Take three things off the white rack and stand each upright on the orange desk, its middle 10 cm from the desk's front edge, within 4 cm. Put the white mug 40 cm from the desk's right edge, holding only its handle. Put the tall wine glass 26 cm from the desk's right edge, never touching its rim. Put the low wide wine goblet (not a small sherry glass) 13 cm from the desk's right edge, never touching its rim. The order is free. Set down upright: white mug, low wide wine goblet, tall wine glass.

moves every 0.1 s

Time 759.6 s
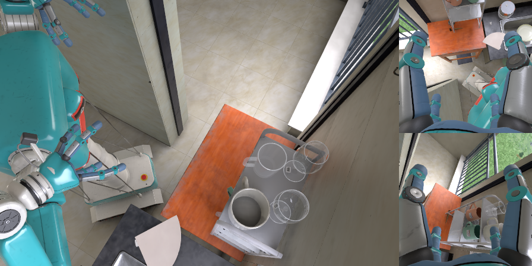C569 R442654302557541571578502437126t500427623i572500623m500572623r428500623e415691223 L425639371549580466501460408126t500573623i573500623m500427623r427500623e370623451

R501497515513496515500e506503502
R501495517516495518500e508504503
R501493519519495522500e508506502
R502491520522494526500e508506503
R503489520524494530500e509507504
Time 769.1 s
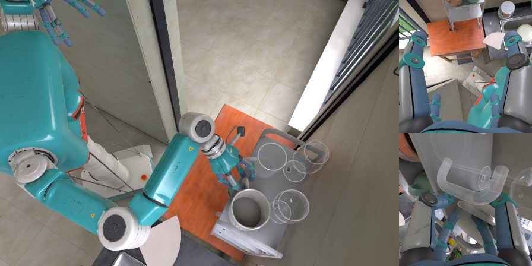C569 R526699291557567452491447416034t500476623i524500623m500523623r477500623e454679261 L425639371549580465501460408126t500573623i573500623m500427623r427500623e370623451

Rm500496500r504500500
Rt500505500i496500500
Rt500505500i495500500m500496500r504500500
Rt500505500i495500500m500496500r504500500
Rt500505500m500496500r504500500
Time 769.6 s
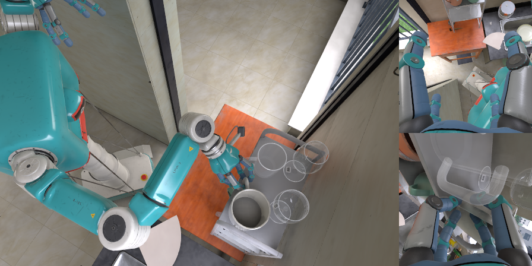C569 R526699291557567452491447416020t500485623i517500623m500518623r482500623e454679260 L425639371549580465501460408126t500573623i573500623m500427623r427500623e370623451

Rt500505500i495500500m500496500r504500500
Rt500505500i495500500m500496500r505500500
Rt500500499i495500500m500495500
Rt500499499i494500499m500495500r505500500
Ri500500499m500495500r505500500
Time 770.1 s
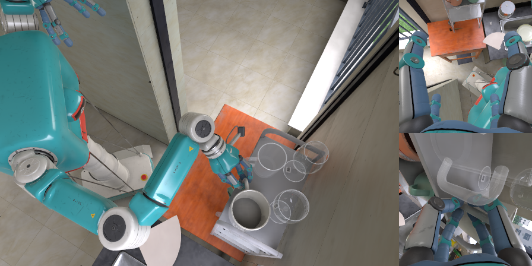C569 R526699291557567452491447416013t500487623i513500624m500513624r487500623e454679260 L425639371549580465501460408126t500573623i573500623m500427623r427500623e370623451

Rt500501500i498500499m500499499r501500499
Rt500510495i485500492m500486492r513500492
Rt500518489i473500482m500475482r524500482
Rt500522485i467500474m500469475r531500475
hold
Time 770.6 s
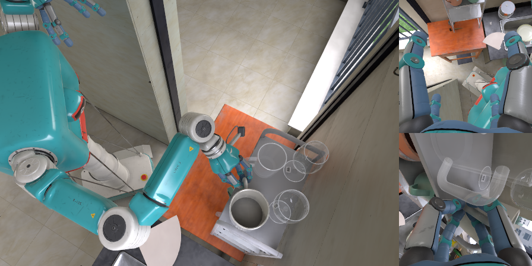C569 R526699291557567452491447416006t500490621i511500622m500510622r490500622e454679260 L425639371549580465501460408126t500573623i573500623m500427623r427500623e370623451

R499498500
R500496500t500519487r529500477
R500493500
R499489500
R498484500
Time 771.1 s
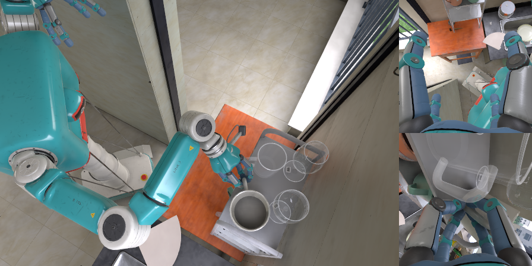C569 R527697291557567452491447415007t500491621i511500622m500511622r491500621e454679261 L426639371549580466501460408126t500573623i573500623m500427623r427500623e370623451

R498480500e498489503
R498478500r527500478
R498481500
R498488501t500518488m500468474r526501479
R499493500
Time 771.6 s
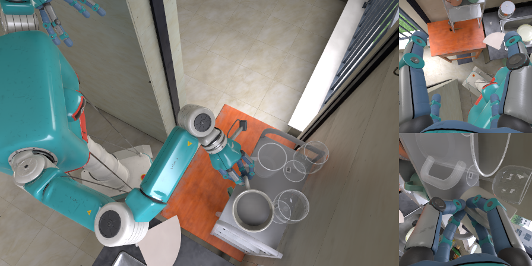C569 R526689291557567453491448415007t500491621i510500622m500511623r491500621e453674263 L426639371549580465501460408126t500573623i573500623m500427623r427500623e370623451

hold
hold
hold
R496499502499499499500i469501475m500468472r526501479
R492499504498498500500i469501475r526501479
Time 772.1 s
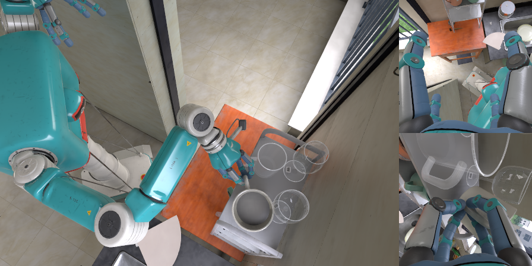C569 R526689292558567453492447415007t500491621i510500622m500511623r491500621e453674262 L426639371549580466501460408126t500573623i573500623m500427623r427500623e370623451

R484496505498495500500i469501475r526501479
R476491506498492500500i469502475m500468473r526502479
R467488507497489500500i469502476r526502480e487491483
R462487509497487500500i469502475r526502480e482485481
R461490515497485501500i469502475r526502479e484487484
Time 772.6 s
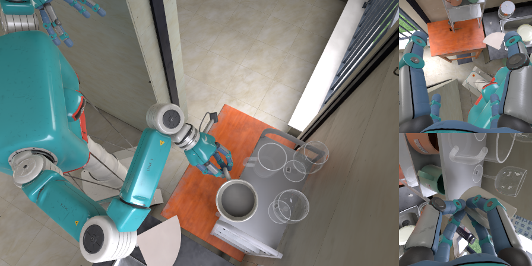C569 R511685296565566462508444417007t500491621i510500622m500511623r491500621e447671255 L425639371549580466501460408126t500573623i573500623m500427623r427500623e370623451

R463495521496484501500i469502475m500468472r526502479e490493490
R468501528496483501500i469502476r526502480e496497496
R472507534496482501500i469502475r526502480e501499502 L500499500
R477511537496483501500i469502476r526502480
R481513537497484501500i469502475r526503480
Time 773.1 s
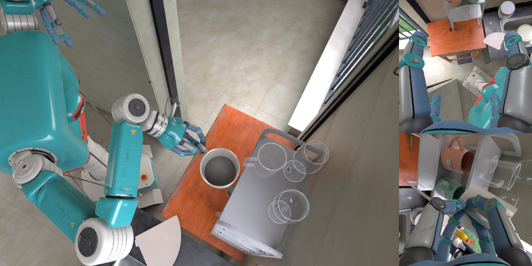C569 R496689314573566481535440428007t500491621i510500622m500511623r491500621e446669254 L426639371549580466501460408126t500573623i573500623m500427623r427500623e370623451

R483516540497483501500t500517489i469503475r526503480
R484518542496483500500i469503475r526503480
R485521544496483500500i469503475r526503480
R486523544497483501500i469503475r526503480e514506523
R488527543497483501500i469503475m500467471r525503480e514508522
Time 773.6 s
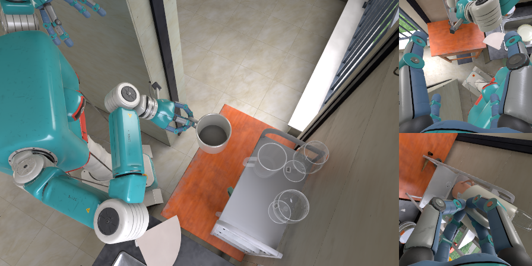C569 R489701338574567501557438446007t500491621i510500622m500511623r491500621e453672264 L426639371549580466501460408126t500573623i573500623m500427623r427500623e370623451

R490530540497484500500i469503475r525503480e514513522
R492535536497485500500i469503476r525503481e514519521
R494538532497486500500i469503475r525503481e512520518
R496542526497488500500i469503475r525503481e512528514
R498546522498489500500i469503475r525504481
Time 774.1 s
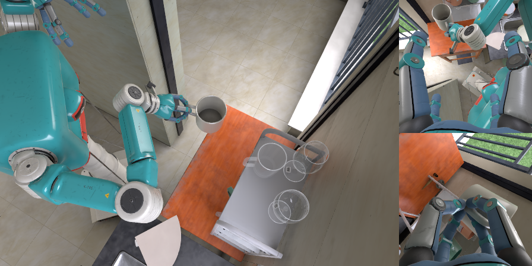C569 R486723356571569517569437466007t500491621i510500622m500511623r491500621e461683275 L426639371549580465501460408126t500573623i573500623m500427623r427500623e370623451

R501548517499491499500i469503475r525504481
R503548512499493499500i469503475r525504481
R505550507499494499500i469503475m500467470r525504481e503530501
R506550503499496499500i469504475r525504481e501529499
R507550501499497500500i469504475r525504481e500529499
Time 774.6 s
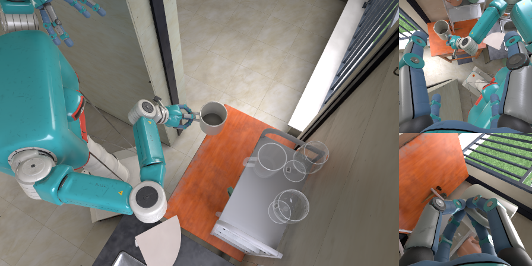C569 R489752361568569523573436475007t500491621i510500622m500511623r491500621e463700278 L426640371549580466501460408126t500573623i573500623m500427623r427500623e370623451

R508550500499497500500i469504475r525504481e498532498
R508549500500497499500t500516490i469504475r525504481e497530499
R507550499500497499500i469504475r525504481e496529500
R507551499499497499500i469504475r525504482e495530501
R508550499499497499500i469504475m500467469r525504481e494529503
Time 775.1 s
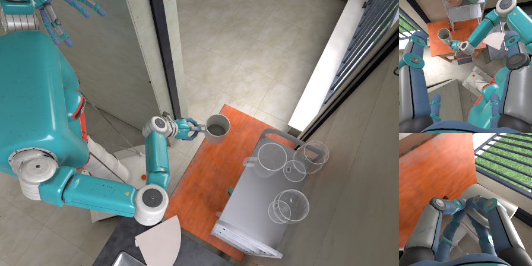C569 R494780361567570526574436480007t500491621i510500622m500511623r492500621e461717279 L426639371549580466501460408126t500573623i573500623m500427623r427500623e370623451

R508550500500497499500i469504475r525504482e493529504
R508550500500497499500i469504475r525504481e492529506
R508550499499497500500i469504475r524504482e491529508
R508549499499497500500i469504475r524504482e490528509
R506545499500497499500i469504475r524504482e490527510
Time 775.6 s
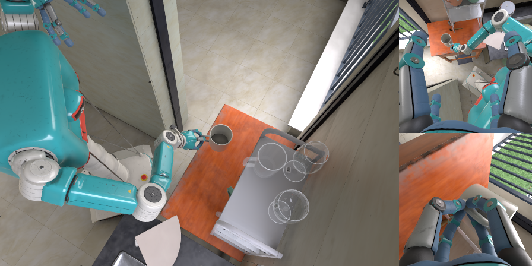C569 R499809361565570529576437485007t500491621i510500622m500511623r492500621e457733283 L426639371549580466501460408126t500573623i573500623m500427623r427500623e370623451

R505540500500498499500i469504475r524505482e490524511
R503533500i469504475r524505482e490521510
R501525500500499499500i469504475m500466469r524505482e491517508
R499517500i469504475r524505482e493512506
R499510499t500516491i469504475m501466468r524505482
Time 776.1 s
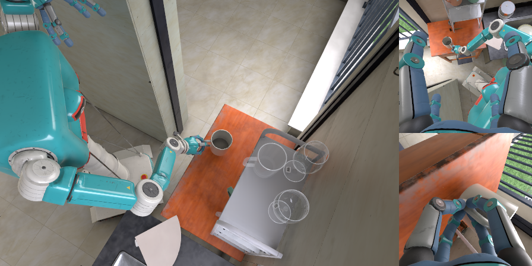C569 R500825361564570531576436487007t500491621i510500622m500511623r492500621e452743288 L426639371549580466501460408126t500573623i573500623m500427623r427500623e370623451

R499504499i469504475r524505482
R499499500i469504475r524505482
Rt500516490i469504475r524505482
Ri469504475r524505483
Ri469505475r524505483
Ri469505475r524505483
R500499500501500499500i469505475r524505483
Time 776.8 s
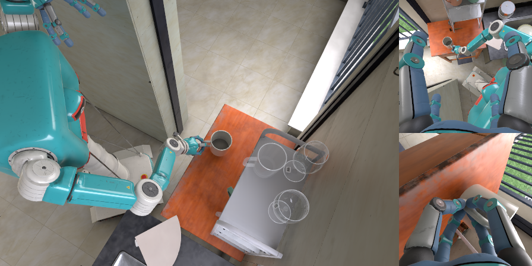C569 R500826361564570531576436487007t500491621i510500622m500511623r492500621e452744289 L426639371549580465501460408126t500573623i573500623m500427623r427500623e370623451

R500502500i469505474r524505482
R499507499501500500500i469505474m501466467r524505482
R499511499i469505475r524505483
R499512500501500500500i469505475r523505483
R498510500501500500500i469505475m501466467r523505483
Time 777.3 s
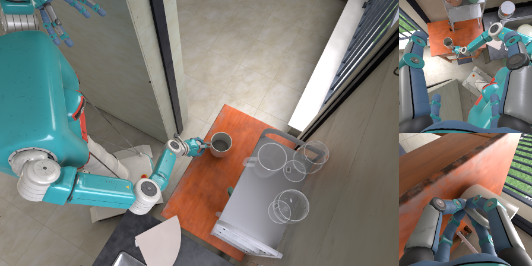C569 R500831361563570532577437486007t500491621i510500622m500511623r492500621e449747290 L426639371549580465501460408126t500573623i573500623m500427623r427500623e370623451

R499507499501500500500i469505475m501466467r523505483
R499503500t500515490i469505475m501466467r523506483
R499501500500500500500t500508495i482502489m500480486r513502492
R499500500t500501500i499500500m500500501r501500500
R500499500500500500500t500499500i501500500m500502500r499500500
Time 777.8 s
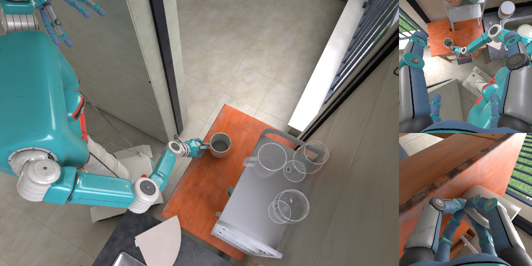C569 R500833361563571532577438485008t500490621i511500622m500512623r491500622e448749291 L426639371549580465501460408126t500573623i573500623m500427623r427500623e370623451

Rt500497500i502500500m500503500r497500500
Rt500496500i503500499m500503499r496500499
hold
hold
Rm500502500r498500501
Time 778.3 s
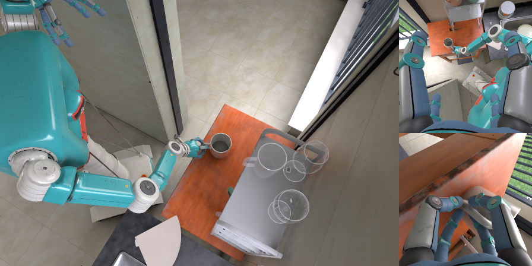C569 R500834361563571532577438485017t500486622i515500622m500516623r487500621e448749291 L426639371549580465501460408126t500573623i573500623m500427623r427500623e370623451

R499498499502498501500t500494501i507500501m500507500r492500502
R499497498505495502500t500493501i507500501r492500502
R500497497508494503500t500493501r492500501
R500497496509493504500
R500497496508492504500i502500500
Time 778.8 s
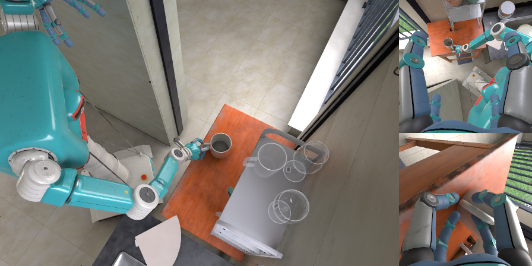C569 R500833360555569547582444486031t500478623i522500623m500522623r478500623e448749286 L426639371549580465501460408126t500573623i573500623m500427623r427500623e370623451

R500496497508492503500
R500497498506494502500
R499498498503497501500
hold
hold
hold
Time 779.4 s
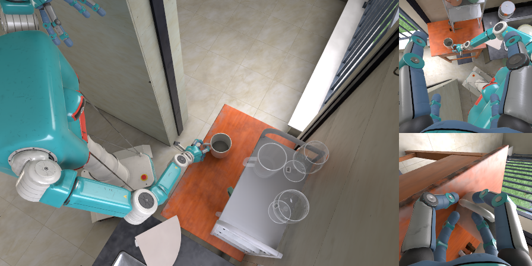C569 R500832359550567555584447488032t500478623i523500623m500523623r477500623e447749282 L426639371549580465501460408126t500573623i573500623m500427623r427500623e370623451

hold
R497495497
R493490493e504492488
R489482487e505486479
R487474484501501500500e504482472
R489463484502502500500
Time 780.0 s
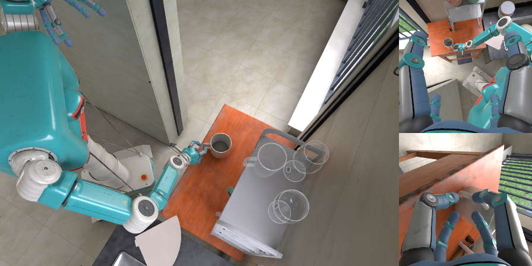C569 R496825355550567555584448487032t500478623i523500623m500523623r477500623e449743273 L426639371549580465501460408126t500573623i573500623m500427623r427500623e370623451

R492454486502503499500
R498448490503504499500
R503447494504505500500e507468481
R505446497504505500500e507467485
R505446497504505499500t500495500i504500500m500504500r496500500e505469487
